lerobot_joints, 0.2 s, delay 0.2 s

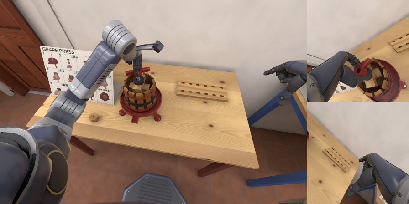R joints 73 63 -47 110 67 -90 4, 472 -336 352, 17 4 -98, 96 21 17, 72, tips 16 -12 123, 16 105 124, 6 44 74, -10 40 66, -21 39 59. L joints 29 60 -52 103 28 -107 46, 533 158 293, 0 0 -100, -99 -16 0, 29, tips 15 -23 124, 24 -67 125, 6 -66 125, -10 -43 56, -22 -41 51. Torso joints 641. Base. Head 10 55. Camera 105 12 692, 56 10 -82, 17 -98 0
{"right_j1.pos": 72.9, "right_j2.pos": 63.3, "right_j3.pos": -46.9, "right_j4.pos": 110.2, "right_j5.pos": 67.3, "right_j6.pos": -89.7, "right_j7.pos": 4.4, "right_grip.pos": 74, "right_thumb_x.pos": 15.5, "right_thumb_y.pos": -12.5, "right_thumb_z.pos": 122.6, "right_index_x.pos": 15.5, "right_index_y.pos": 104.5, "right_index_z.pos": 124.1, "right_middle_x.pos": 6.0, "right_middle_y.pos": 43.5, "right_middle_z.pos": 74.0, "right_ring_x.pos": -9.7, "right_ring_y.pos": 40.4, "right_ring_z.pos": 66.2, "right_little_x.pos": -21.4, "right_little_y.pos": 39.1, "right_little_z.pos": 59.3, "left_j1.pos": 29.1, "left_j2.pos": 60.2, "left_j3.pos": -51.6, "left_j4.pos": 103.2, "left_j5.pos": 28.2, "left_j6.pos": -106.9, "left_j7.pos": 45.6, "left_grip.pos": 30, "left_thumb_x.pos": 15.2, "left_thumb_y.pos": -22.8, "left_thumb_z.pos": 124.2, "left_index_x.pos": 24.3, "left_index_y.pos": -67.3, "left_index_z.pos": 125.4, "left_middle_x.pos": 5.8, "left_middle_y.pos": -66.3, "left_middle_z.pos": 125.2, "left_ring_x.pos": -9.9, "left_ring_y.pos": -42.8, "left_ring_z.pos": 56.0, "left_little_x.pos": -21.7, "left_little_y.pos": -41.3, "left_little_z.pos": 51.0, "t1.pos": 641.3, "forward.pos": 0.0, "left.pos": 0.0, "turn_left.pos": 0.0, "pan.pos": 10.0, "tilt.pos": 55.0}

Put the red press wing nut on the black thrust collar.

{"right_j1.pos": 73.0, "right_j2.pos": 63.3, "right_j3.pos": -46.9, "right_j4.pos": 110.3, "right_j5.pos": 67.4, "right_j6.pos": -89.7, "right_j7.pos": 4.4, "right_grip.pos": 75, "right_thumb_x.pos": 15.6, "right_thumb_y.pos": -12.7, "right_thumb_z.pos": 122.9, "right_index_x.pos": 15.7, "right_index_y.pos": 106.8, "right_index_z.pos": 123.6, "right_middle_x.pos": 6.1, "right_middle_y.pos": 43.5, "right_middle_z.pos": 73.7, "right_ring_x.pos": -9.8, "right_ring_y.pos": 39.7, "right_ring_z.pos": 65.5, "right_little_x.pos": -21.2, "right_little_y.pos": 39.2, "right_little_z.pos": 58.9, "left_j1.pos": 29.4, "left_j2.pos": 58.3, "left_j3.pos": -52.4, "left_j4.pos": 103.1, "left_j5.pos": 26.4, "left_j6.pos": -106.4, "left_j7.pos": 47.0, "left_grip.pos": 15, "left_thumb_x.pos": 19.0, "left_thumb_y.pos": -52.8, "left_thumb_z.pos": 114.2, "left_index_x.pos": 22.0, "left_index_y.pos": -51.9, "left_index_z.pos": 120.5, "left_middle_x.pos": 5.8, "left_middle_y.pos": -52.8, "left_middle_z.pos": 119.4, "left_ring_x.pos": -10.0, "left_ring_y.pos": -43.1, "left_ring_z.pos": 55.8, "left_little_x.pos": -21.3, "left_little_y.pos": -41.3, "left_little_z.pos": 51.0, "t1.pos": 641.4, "forward.pos": 0.0, "left.pos": 0.0, "turn_left.pos": 0.0, "pan.pos": 10.0, "tilt.pos": 55.0}
